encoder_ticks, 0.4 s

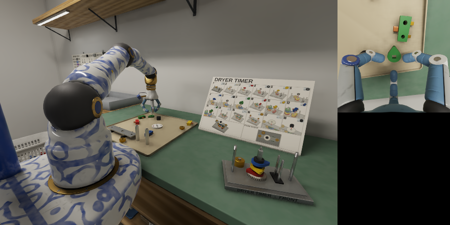R joints -32 62 -17 50 16 70 -29, 627 272 33, 0 1 -100, 68 74 1, 43, tips 0 -30 133, 26 14 133, -25 15 133. Torso joints 522. Base. Camera -96 -367 320, 79 55 -29, 57 -82 0
1681,2749,1859,2616,2230,2844,1722,43,0,-30,133,26,14,133,-25,15,133,522,0,0,2048

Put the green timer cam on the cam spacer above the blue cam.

1680,2761,1864,2634,2230,2814,1715,45,0,-30,133,26,15,133,-27,15,133,522,0,0,2048
